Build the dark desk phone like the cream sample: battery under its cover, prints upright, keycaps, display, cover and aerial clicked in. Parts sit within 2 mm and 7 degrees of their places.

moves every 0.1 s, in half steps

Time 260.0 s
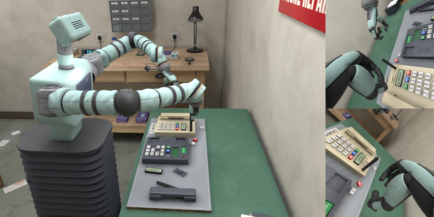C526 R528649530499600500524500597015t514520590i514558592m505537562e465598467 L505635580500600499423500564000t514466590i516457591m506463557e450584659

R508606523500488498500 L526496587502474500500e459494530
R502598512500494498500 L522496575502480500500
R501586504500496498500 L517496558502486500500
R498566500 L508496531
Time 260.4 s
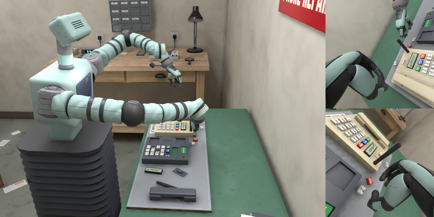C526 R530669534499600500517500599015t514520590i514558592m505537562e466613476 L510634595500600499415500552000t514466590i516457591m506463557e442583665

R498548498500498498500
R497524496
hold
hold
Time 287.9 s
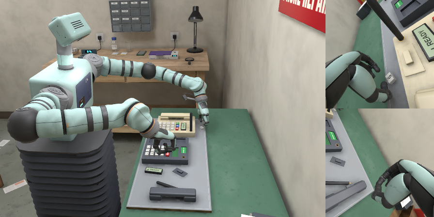C526 R496634445500600500594500534000t515533590i516542591m506537557e405586414 L544678573500600500467500594016t514480590i515441592m506463562e473620625

hold
R499498504 L496496503
L497496505
hold
hold
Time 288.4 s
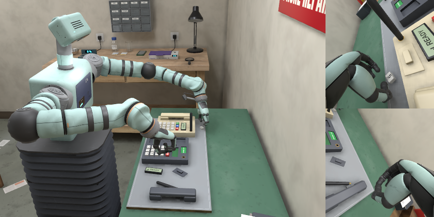C526 R497635445500600500594500534000t515533590i516542591m506537557e405586414 L544678574500600500467500594016t514480590i515441592m506463562e473620626

hold
L493504497500498500500
L491510494500496500500
L491514494500496500500
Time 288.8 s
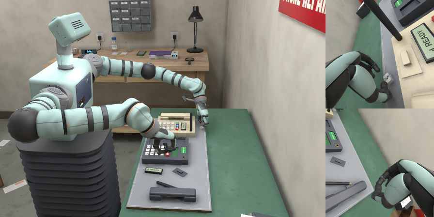C526 R496635445500600500594500534000t515533590i516542591m506537557e405586414 L543680573500600500465500594016t514480590i515441592m506463562e473621626

L491514496500496500500
L493512497
L496508501
L498504502
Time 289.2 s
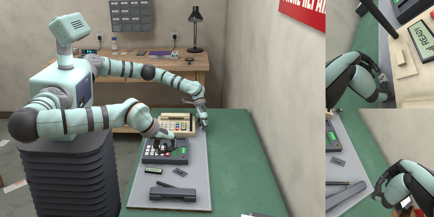C526 R496635445500600500594500534000t515533590i516542591m506537557e405586414 L542683572500600500464500593016t514480590i515441592m506463562e472622626

hold
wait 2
Lt500495500i500506499
hold
hold
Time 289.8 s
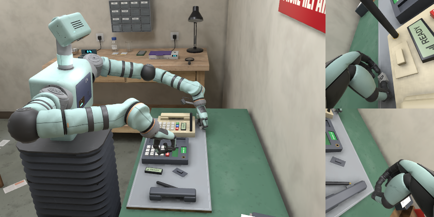C526 R496635445500600500594500534000t515533590i516542591m506537557e405586414 L542683572500600500464500593011t514477590i515445592m506463562e472623626

Li500505500
Li500505500
Lt500501500i500501500
Rt500501499 Lt500500499i500501499
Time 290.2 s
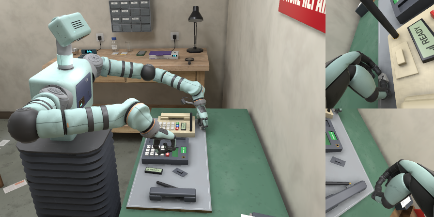C526 R496635445500600500594500534000t515533590i516542591m506537557e405586414 L542683572500600500464500593008t514476591i515448592m506463562e472623626

Lt500497498i500503498m500500498
Lt500496498i501505497m500500497
L496496501
L496494501t500494498i501507497m500500497
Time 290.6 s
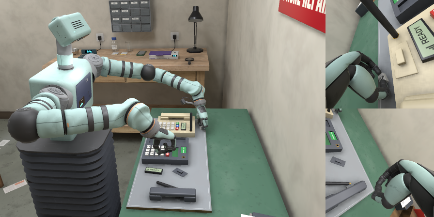C526 R497635445500600500594500534000t514533590i516542591m506537557e405586414 L542683572500600500464500593008t514476590i515448591m506463560e472623626

L498492500m500500497
L498488500
L496482501t501494497m500500497
L496482503
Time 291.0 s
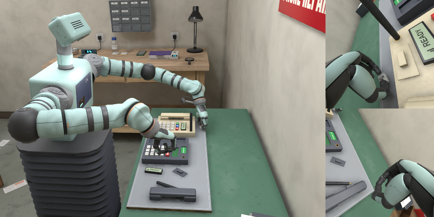C526 R497635445500600500594500534000t514533590i516542591m506537557e405586414 L542681572500600500464500593008t514476591i515448591m506463556e472621627

hold
L498494500m500500498
hold
hold
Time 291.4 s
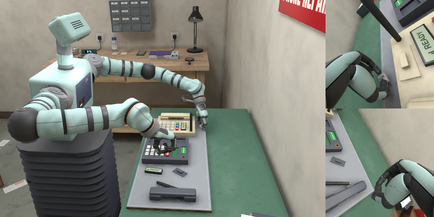C526 R496635445500600500594500534000t514533590i516542591m506537557e405586414 L542680572500600500464500593008t515476591i515448591m506463554e472621627

L494474503
Rt500502499 L488452502500496500500
R496496503 L467444500500486500500
L443450498500478500500
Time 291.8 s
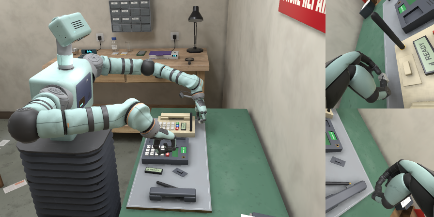C526 R497635445500600500594500534000t514533590i516542591m506537557e405586414 L539673572500600500460500591008t515476591i515448591m506463554e471615633

L422468498500468500500e474440566
Rt501502500 L410486498500460500500
L408496497498456502500
L409500492498454502500
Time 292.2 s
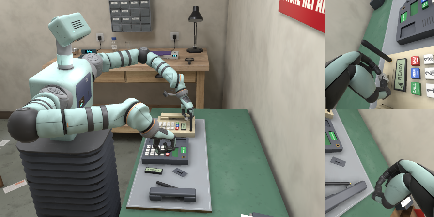C526 R496634445500600500594500534000t514533590i516542591m506537557e405586414 L524669572501600501439500579008t515476591i515448591m506463554e465603646

L413500482500452502500
Rt500502499 L422498466498452502500
L443496445498450500500
L461496430500450500500
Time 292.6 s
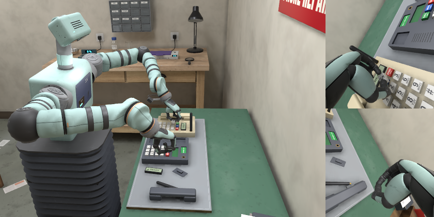C526 R496634445500600500594500534000t514533590i516542591m506537557e405586414 L505669564500600500412500548008t515476591i515448591m506463554e466603645

L471496420500452500500
L478498415498454500500
L480498416498458500500
L479502420500462500500
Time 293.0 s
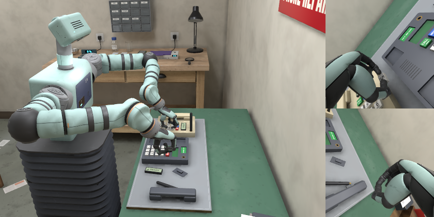C526 R497635445500600500594500534000t514533590i516542591m506537557e405586414 L500669546500600500401500515008t515476591i515448591m506463554e476606623

L484514436500472498500
L487524454500480498500
L492528477
L497526494500496500500
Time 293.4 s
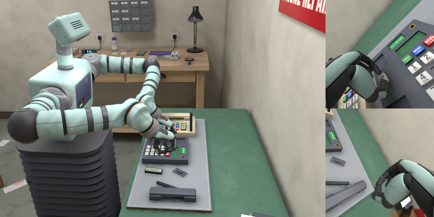C526 R496635445500600500594500534000t514533590i516542591m506537557e405586414 L497674534500600500400500499008t515476591i515448591m506463554e478610607

L498514502
R499496504 L498502502
Rt500501499
hold
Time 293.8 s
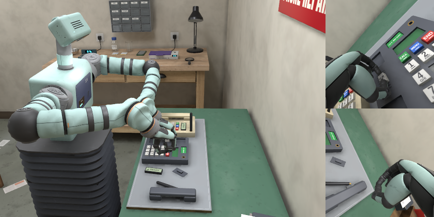C526 R497635445500600500594500534000t514533590i516542591m506537557e405586414 L497676534500600500400500499008t515476591i515448591m506463554e478611606

Lt499495498i501505498m500499499
Lt500498499i500502499m500500499
Lt500501500i500499500m500501500
Lt500502500m500501501
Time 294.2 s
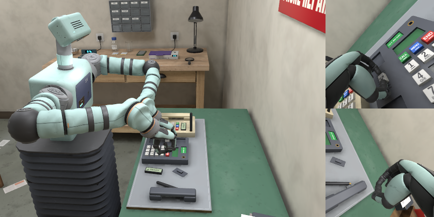C526 R497635445500600500594500534000t514533590i516542591m506537557e405586414 L497676534500600500400500499008t515476591i515448592m506463553e478611606

Lt500503500i500498500m500500501
Lt499504500i499494500m500500503
Lm500500505
Lm500500505
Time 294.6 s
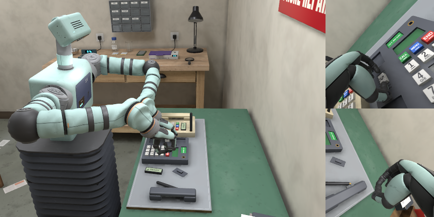C526 R497635445500600500594500534000t514533590i516542591m506537557e405586414 L497676534500600500400500499015t514480591i514442592m506463557e478611606

L498496502m500500505
L498488502m499500504
L496480503
L494474511t500499500m500500502
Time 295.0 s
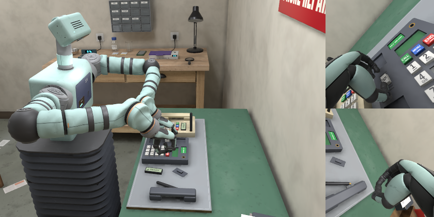C526 R497635445500600500594500534000t514533590i516542591m506537557e405586414 L497674534500600500400500499016t514481591i514441592m505463561e478610606

L491474518m500500501
L492484514
hold
Rt501502499
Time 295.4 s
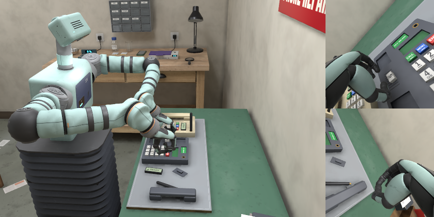C526 R496635445500600500594500534000t514533590i516542591m506537557e405586414 L496671537500600500400500499015t514480591i514441592m505464562e478607609

hold
hold
hold
L498492502500514500500t500499500i500501500
L500488500500530500500t501494498i501506498m500500499
